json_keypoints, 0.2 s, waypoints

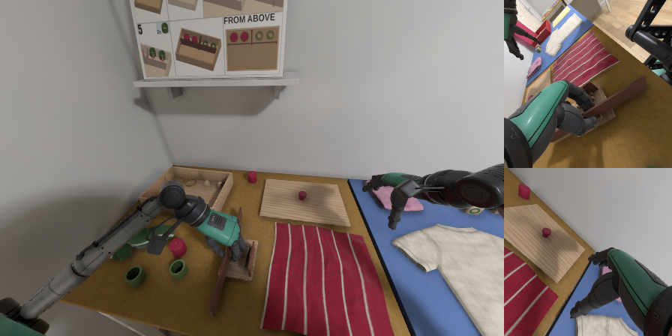R 548 -224 129, 10 5 -99, 96 25 11, 96, tips 15 -12 123, 21 106 124, 4 106 125, -13 107 122, -28 104 102. L 369 159 45, -1 1 -100, -7 100 1, 18, tips 15 -30 125, 24 -63 125, 6 -63 125, -10 -40 66, -22 -39 60. Base. Head 14 26. Camera 165 22 491, 78 22 -58, 24 -97 -4
{"right": {"points": [535.6, -230.4, 248.0, 492.5, -239.0, 122.2, 603.9, -209.5, 135.4], "thumb": [15.0, -12.1, 123.0], "index": [21.1, 105.7, 124.2], "middle": [4.0, 106.4, 125.3], "ring": [-12.5, 106.7, 121.6], "little": [-28.2, 104.4, 102.2]}, "left": {"points": [369.5, 158.2, 165.2, 367.5, 177.8, 45.4, 370.2, 140.1, 45.1], "thumb": [15.0, -30.2, 124.5], "index": [23.6, -63.0, 125.5], "middle": [6.0, -63.0, 125.4], "ring": [-9.7, -40.2, 65.9], "little": [-21.6, -39.1, 59.8]}, "base": [0.0, 0.0, 0.000], "head": [0.245, 0.458]}

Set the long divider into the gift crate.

{"right": {"points": [535.4, -229.5, 247.8, 492.8, -238.7, 121.8, 604.2, -209.2, 135.5], "thumb": [14.9, -12.0, 123.1], "index": [21.1, 105.6, 124.3], "ring": [-12.6, 106.7, 121.6], "little": [-28.2, 104.3, 102.2]}, "left": {"points": [369.5, 158.6, 165.4, 368.0, 170.1, 45.5, 369.7, 148.1, 45.4], "thumb": [15.1, -39.1, 124.6], "index": [23.7, -53.7, 125.6], "middle": [6.0, -54.5, 125.5], "ring": [-9.8, -40.4, 66.5], "little": [-21.1, -39.2, 60.1]}, "base": [-0.4, 0.1, 0.000]}
